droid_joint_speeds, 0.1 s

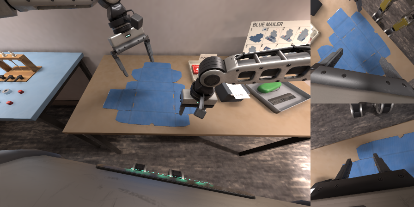R joints 98 33 -112 118 88 -71 79, 355 -100 903, 0 0 -100, -10 99 0, 64. L joints 110 40 -108 92 124 -76 88, 454 130 1038, -13 -32 -94, -68 72 -15, 110. Torso joints 424. Base. Head 9 55. Camera 111 11 1286, 57 9 -82, 16 -99 0

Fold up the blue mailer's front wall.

[-0.12, -0.30, -0.04, 0.02, -0.25, 0.02, 0.43, 0.42, -0.29, -0.11, -0.01, -0.26, 0.08, 0.29, 0.30, 0.00, 0.000, 0.000, 0.000, 0.00, 0.00, 0.00]
